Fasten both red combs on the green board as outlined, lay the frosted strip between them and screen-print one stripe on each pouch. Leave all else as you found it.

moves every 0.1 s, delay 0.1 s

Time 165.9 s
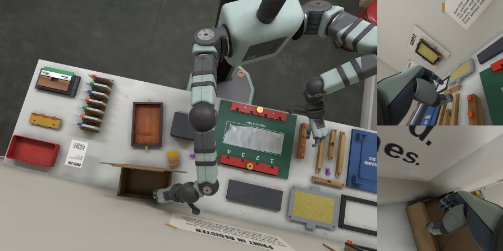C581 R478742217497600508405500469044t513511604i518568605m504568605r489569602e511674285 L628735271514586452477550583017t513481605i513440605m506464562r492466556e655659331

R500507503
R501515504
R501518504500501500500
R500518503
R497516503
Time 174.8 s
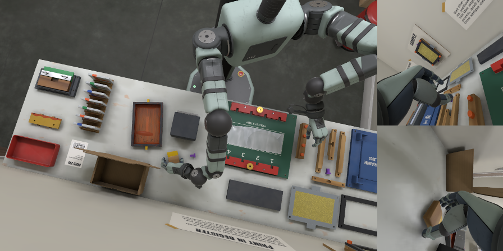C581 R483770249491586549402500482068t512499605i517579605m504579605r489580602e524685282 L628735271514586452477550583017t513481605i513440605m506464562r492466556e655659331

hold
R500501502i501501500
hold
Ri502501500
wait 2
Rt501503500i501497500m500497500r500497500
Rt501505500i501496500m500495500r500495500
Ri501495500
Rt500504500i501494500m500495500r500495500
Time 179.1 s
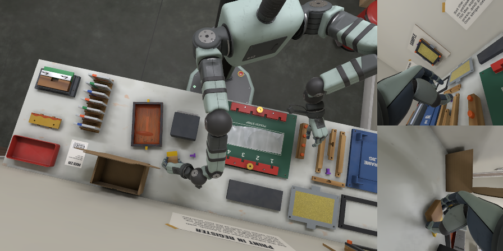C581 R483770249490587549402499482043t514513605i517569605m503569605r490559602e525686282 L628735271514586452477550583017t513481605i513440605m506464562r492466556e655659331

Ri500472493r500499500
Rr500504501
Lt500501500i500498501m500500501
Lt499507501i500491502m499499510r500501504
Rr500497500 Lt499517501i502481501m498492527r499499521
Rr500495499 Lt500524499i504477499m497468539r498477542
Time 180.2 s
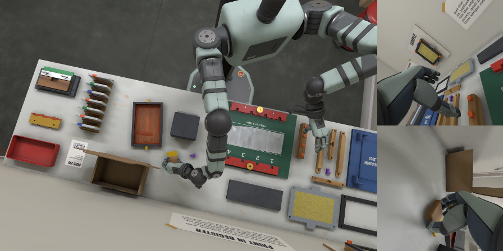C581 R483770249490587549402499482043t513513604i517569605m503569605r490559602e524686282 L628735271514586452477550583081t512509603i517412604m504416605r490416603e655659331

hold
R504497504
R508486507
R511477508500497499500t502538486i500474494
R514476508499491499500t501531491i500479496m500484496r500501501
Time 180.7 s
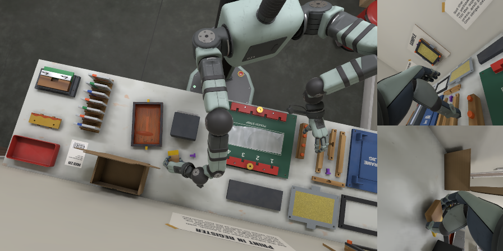C581 R485766250491586549402500482043t513512604i517569605m504568605r490557601e525682283 L628735271514586452477550583081t512510603i517412604m503410606r490410602e655659331

R515480507498482498500t500529492i500480496m500485496
R515485504496474497500r500501501
R514489503496469496500t501532491i500479496m501484496r500502500
R514491503496467496500t503536488i500477495m501483496
R514491503496467496500t504540485i500475494m500482495
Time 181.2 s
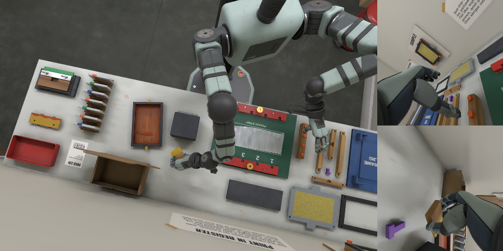C581 R492758252475590537419502441044t512511604i517568605m504568605r490559602e524662289 L628735271514586452477550583081t512510603i517412604m503410606r490410602e655659331

R514491503496467496500t504542484i499474493r500497499
R514491503496467496500r500495499
R513491503496467495500
R513491503497467495500r500501501
R512491502498467495500r500505501
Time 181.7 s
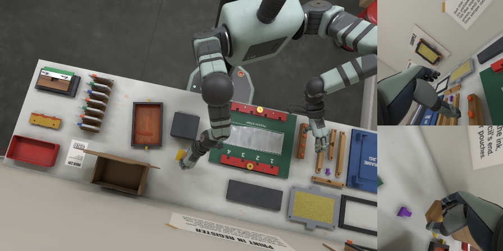C581 R499753252467594511470500405043t512512604i516568605m503568605r490555601e519647298 L628735271514586452477550583081t512510603i517412604m503410606r490410602e655659331

R512490502499467494500e452487519
R512490502500467494500
R511491502501466494500r500496499
R512491502501466494500r500493499
R513491501502466495500
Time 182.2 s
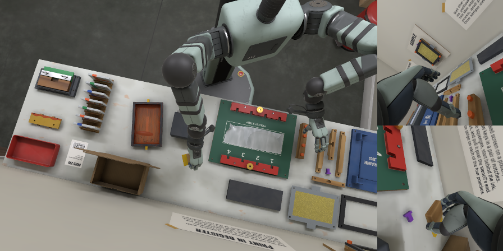C581 R506749252476597491532499405043t512512604i516568605m503568605r490558601e494641309 L628735271514586452477550583081t512510603i517412604m503410606r490410602e655659331

R513490501502466496500r500504501
R513490501503466496500
R512491501504466496500
R512491500505466497500
R512491500505466497500t505541484r500497499
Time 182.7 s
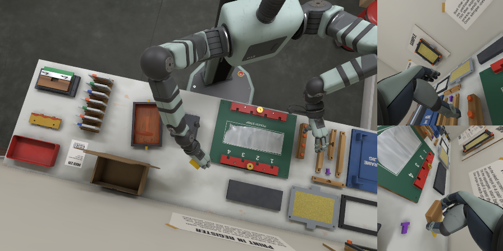C581 R513744252492599486582499443043t512512604i516568605m503568605r490559602e478645316 L628735271514586452477550583081t512510603i517412604m503410606r490410602e655659331

R513491501505467497500
R513491501505467498500
R512491501505469498500m501482495r500502501
R511492501505473498500
R509494502504479498500t503541484r500504501
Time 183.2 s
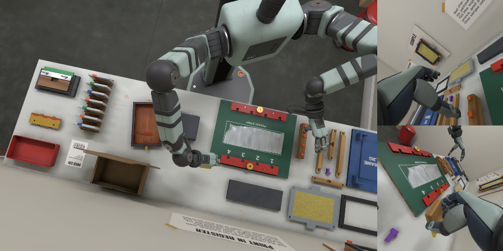C581 R520739252502600493600498500043t514512604i516568605m503568605r490557602e481649308 L628735271514586452477550583081t512510603i517412604m503410606r490410602e655659331

R506496502502485499500
R504497502501491499500t502536488i501477495m500484496r500501500
Rt501530492i501481497m500486497r500497499
Rr500497499
Rr500498500
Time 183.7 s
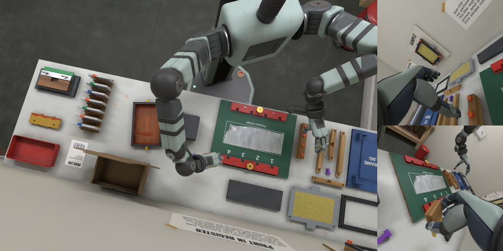C581 R522738252504600497598496520044t513512604i517568605m503568606r490558602e484652304 L628735271514586452477550583081t512510603i517412604m503410606r490410602e655659331

Rr500501500
hold
Rr500503500 B500500498
Rr500500501 B499500492
R500499501r500498500 B498500482
B497500470
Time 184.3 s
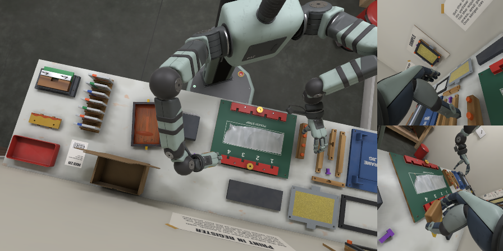C581 R520738253504600497598496519044t513511604i517568605m503568606r490559602e484652305 L626735270513586451478550584081t512510603i517412604m503410606r490410602e655659331

Rr500501500 L499499502 B496501460
B495501451
B494500443
B494500436
Rr500499500 B493501430
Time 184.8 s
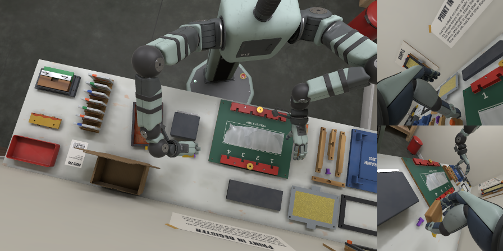C581 R496738265504600496600496501044t513511604i517568605m503568606r490559602e471652321 L604735263504586450493550586081t512510603i517412604m503410606r490410602e644659319

B492501425
B492501423
B492501422
Rr500502500 B492501422
B493501424
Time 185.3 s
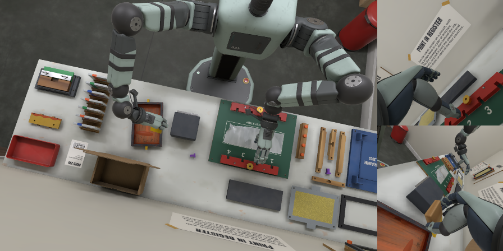C581 R464738294503600495596496472044t513511604i517568605m503568606r490558602e455652353 L566735261490586451519550584081t512510603i517412604m503410606r490410602e621659303

B493501428
Rr500498499 B493500433
B494500439
Rr500497499 B495501447
B496501456
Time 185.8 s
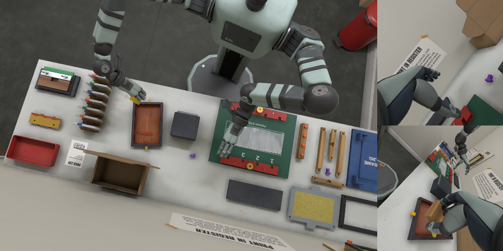C581 R442738326501600495586496448044t513511604i517568605m503568606r490558601e450652387 L533735268478586455539550577081t512510603i517412604m503410606r490410602e596659294

B497500466
Rr500501501 B497500476
B498500487
hold
hold
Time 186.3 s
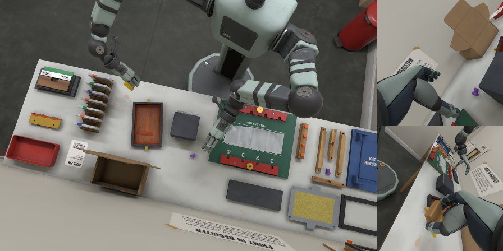C581 R437738339501600495580496440044t513511604i517568605m503568606r490558602e450652402 L521735273473586457547550573081t512510603i517412604m503410606r490410602e585659293

Rr500501500
hold
hold
hold
hold
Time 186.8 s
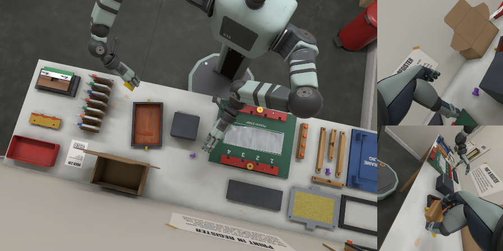C581 R437738339501600495580496440044t513511604i517568605m503568606r490559602e450652401 L522735272473586457547550573081t512510603i517412604m503410606r490410602e585659293

Rr500499500
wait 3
Rm501486497r500501500
hold
hold
L489500505503507498500t500493502i501501501m500501500r500502500
Rr500499500 L475500510507515496500t500490502i500505501m500505500r500506500
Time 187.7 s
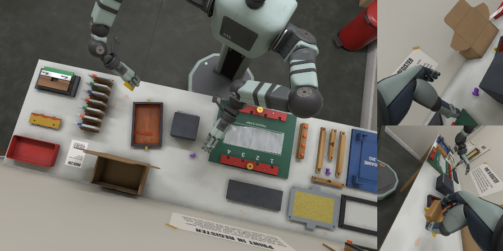C581 R437738339501600495580496440044t513511604i517568605m504568606r490559602e450652401 L522735272473586457547550573081t512510603i517412604m503410606r490410602e585659293

L462498514510522494500t500487501i500508501m500508500r500509500
L452497518511528492500t500488500i500510500m500510499r500510500
L446496520511531491500t500490500i500510500m500511500r500510500
Rt502531492m500486496r500501500 L445497520510532490500t500490500i500510500m500511500r500511500
L445501519509532489500t500490500i500510500m500511500r500511500e463510503
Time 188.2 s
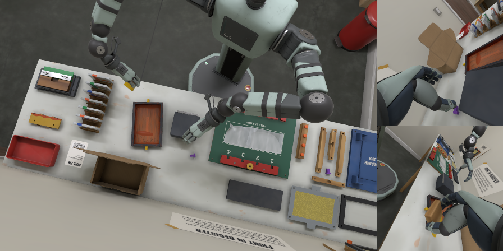C581 R437738339501600495580496440044t513511604i518568605m504568606r490558602e450652401 L500735280474595484579530554059t512494605i517424605m503422605r490422602e592662290

L448506519507531487500i500511500m500511500r500511500e451515507
L455519517505531486500i500511500m500511500r500511500e444520512
Rr500499500 L463531515504529487500t500497500i500505500m500505500r500505500
L471534512503526488500t500497500i500505500m500505500r500505500
L478530510502522490500t500497500m500504500
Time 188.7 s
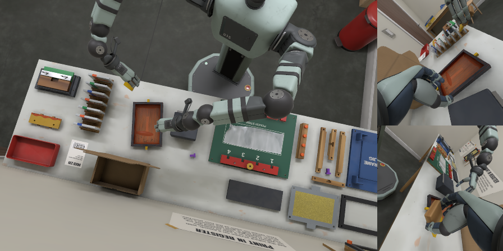C581 R437738339501600495580496440044t513511605i518567605m504567605r490559602e450652401 L474744290498600506600502503033t512484605i517439606m503438605r490438602e566670295

L485522507501516493500t500499500m500501500
Rt503531492r500501500 L491513505500510496500t501494499i500504499m500502499
L497505503t500499500i500501500m500501500
L501501501500501500500t500499500i500499500
L502499500500500500500
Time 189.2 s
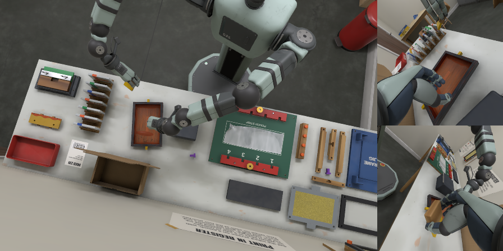C581 R437738339501600495580496440044t513511605i518567605m504567605r490559602e450652401 L466755294512599507597490477024t513479604i517443605m503441605r490441602e549682304

Rr500499500
hold
hold
hold
Rr500501500
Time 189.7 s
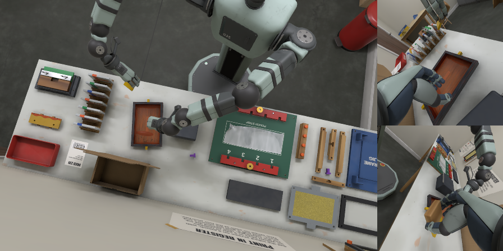C581 R437738339501600495580496440044t514511605i518567605m504567605r490558602e450652401 L466755294512599507597490477026t513480604i517441605m503441605r490441602e548682305

hold
L503499500
L504499499
Rr500499500
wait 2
L501510501
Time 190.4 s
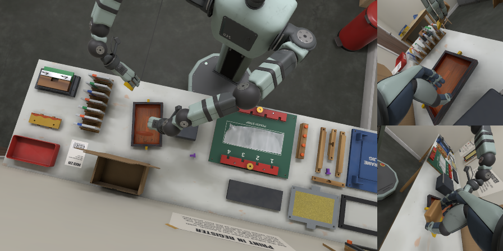C581 R437738339501600495580496440044t514511605i518567605m504567605r490558602e450652401 L467755293512599507597490477026t513480604i517441605m503441605r490441602e549682304

Rr500501500 L500520502
L500521502
L500516501
L502513500
Rr500499500 L502512501
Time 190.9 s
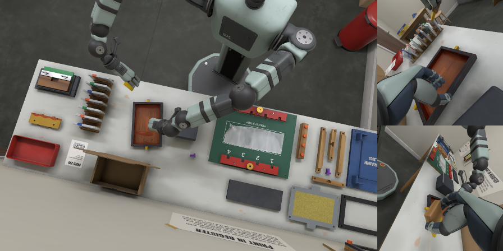C581 R437738339501600495580496440044t514511605i518567605m504567605r490559602e450652401 L466764293512599507597490477026t513480604i517441605m503441605r490441602e547687305

L501512501
L499511501499501500500
L495506501
Rr500501500 L492501501500500501500
L493499502500500503500
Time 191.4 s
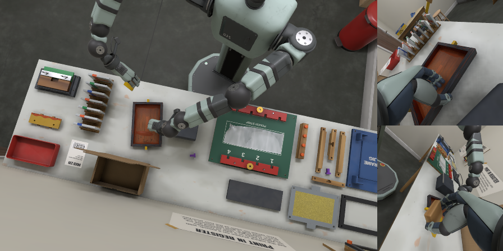C581 R437738339501600495580496440044t514511605i518567605m504567605r490558602e450652401 L464769293512599506597489476027t513481605i517441605m503441605r490441602e545693307

L496500501500500506500
L499500500500500510500
Rr500499500 L500500501501500513500t500499500
L499499501501500514500
L499500501501500514500t500498500
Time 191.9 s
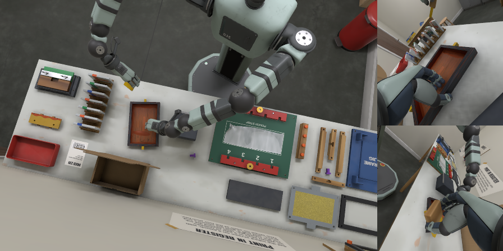C581 R437738339501600495580496440044t514511605i518567605m504567605r490559602e450652401 L461769293496600507597505476027t513481605i517441605m503441605r490441602e548694304

L499500501500500513500
Rr500501500 L500499501500500510500
L503500501500500506500
L505501501500500503500
hold
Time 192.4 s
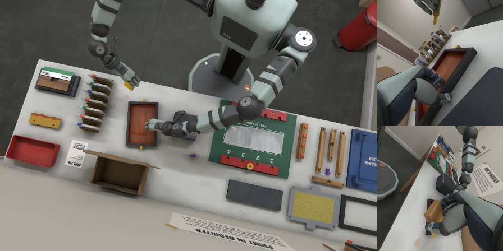C581 R437738339501600495580496440044t514511605i518567605m504567605r490559602e450652401 L460769293478597507594523476025t512479605i517441605m503441605r490441602e555696297

Rr500499500 L503501501
hold
Lt501501500
Lt501502500
Rr500501500
Lt501503500
hold
Lt501501501i500502500m500502500r500501500
Rr500499500 Lt501498501i500505500m500505500r500505500
Lt501497501i500505500m500505500
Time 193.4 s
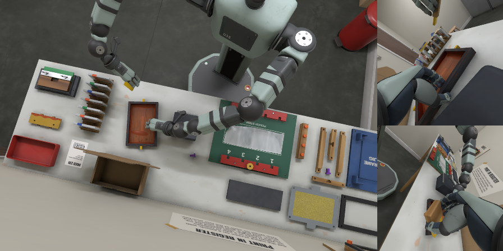C581 R437738339501600495580496440044t514511605i518567605m504567605r490559602e450652401 L460769294478597507594523476023t512478604i517442605m503442605r490441602e556696297

Lt501496500i500505500m500506500r500505500
Lt500496500i500505500m500506500r500505500
Rr500501500 Lt500495500i500505500m500506500r500505500
Lt500501500i500506500m500506500r500505500
Li500503500m500506500r500505500
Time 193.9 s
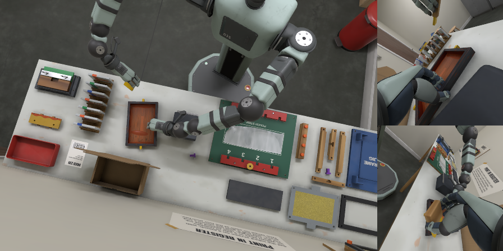C581 R437738339501600495580496440044t514511605i518567605m504567605r490558602e450652401 L461769294478597507594523476011t512474605i517449606m503451606r490450602e556696297

Li500501500m500506500r500505500
Rr500499500 L502500500t501492498i500505498m500501499r500506500
Lt502481494i500510496m500503497r500505500
Lt503472488i499515493m500505495
Lt503472488i499516493m501507496r500504498
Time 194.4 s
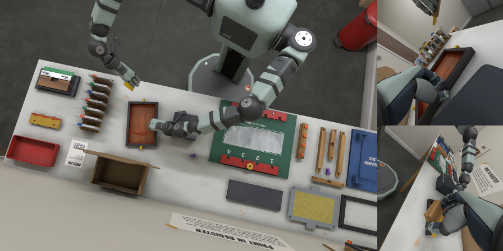C581 R437738339501600495580496440044t514511605i518567605m504567605r490558602e450652401 L461769294478597507594523476007t513472604i518452606m503454605r490457603e556696297

Rr500501500 Li499517493m501508496r501505497
hold
hold
L501499500500499501500
Rr500499500
L502499501
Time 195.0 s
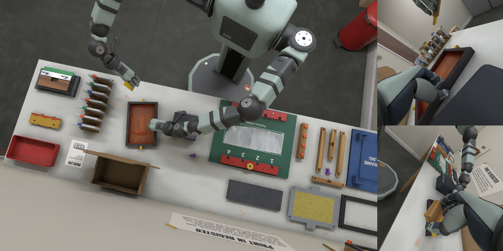C581 R437738339501600495580496440044t514511605i518567605m504567605r490559602e450652401 L460769294478597507594523477006t513471604i517452606m504454605r490457602e556696297

hold
hold
Rr500501500 L501496500
L501491500
L501486500t501474488r500504498e502497498
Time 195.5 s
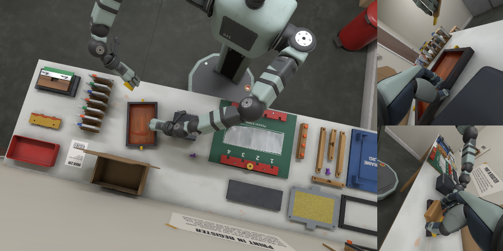C581 R437738339501600495580496440044t514511605i518567605m504567605r490558602e450652401 L460769294478597507594523477006t513471604i517451606m504454605r490457602e556696296

L502482500
Rr500499500 L504477500500501500500
L507473498500502500500
L513473496501504501500
L520472493501506501500
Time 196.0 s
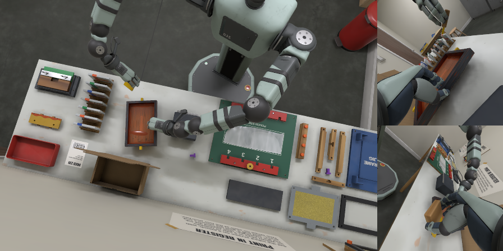C581 R437738339501600495580496440044t514511605i518567605m504567605r490558602e450652401 L462758293478597507594523475006t514471604i517451606m504454605r489457602e559689295

Rr500501500 L527471490500507500500t500475489i500518492
L531472488500509500500
L535476487501510500500
L537481486501510500500t500473488i493514494m500507496r502508496
Rr500499500 L539489485500509500500
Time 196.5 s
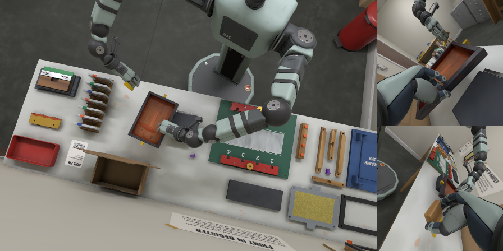C581 R437738339501600495580496440044t514511605i518567605m504567605r490559602e450652401 L478744287480597511589523460006t512473605i524455605m504454605r489454603e571678290

R503499499 L541496484500509500500
R510497492 L542498484501510500500
R518495484 L541498485501509500500i495515493r501506497
R527492475r500501500 L540499485501509500500
R533490469 L538499486500508500500
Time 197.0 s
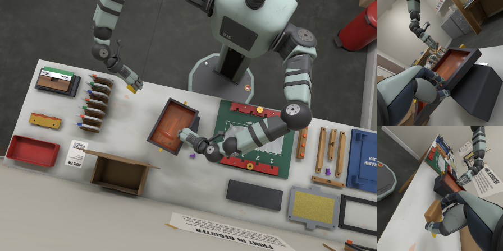C581 R442737334501600495580496440044t514511605i518567605m504567605r490558602e451651400 L499742279482597515581523446006t513472604i518453606m503454605r490456602e585675286

R535490467 L534499487500507500500
R534491468 L531499489500507500500
R529492473 L528499490501507500500
R524493478r500499500 L524499491501506500500
R517495485 L521499493500505499500
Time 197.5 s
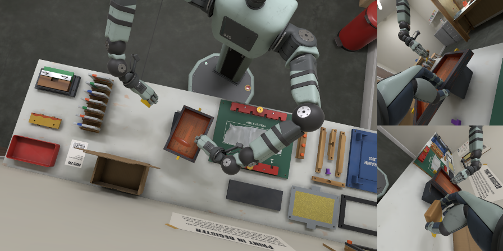C581 R459732317501600495580496440044t514511605i518567605m504567605r490559602e457648390 L517742272485597518573523435006t513471604i515451606m503454605r490457601e594674285

R511496491 L519498494500504500500i501518492r500503498
R505498496 L516498495500503500500
Rr500501500 L513499497500503500500
R501499501500500499500 L509499498
L506499498500501500500
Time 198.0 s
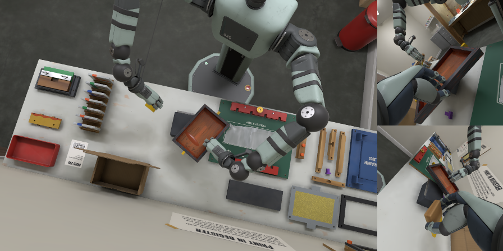C581 R463731313501600495580496440044t514511605i518567605m504567605r490559602e459648386 L525742269487597519568523431006t513472604i523453606m503454605r489454602e597673285

L504499499
Rr500499500 L502499501
hold
hold
Li494517491r501507497
Rm500487497r500501500
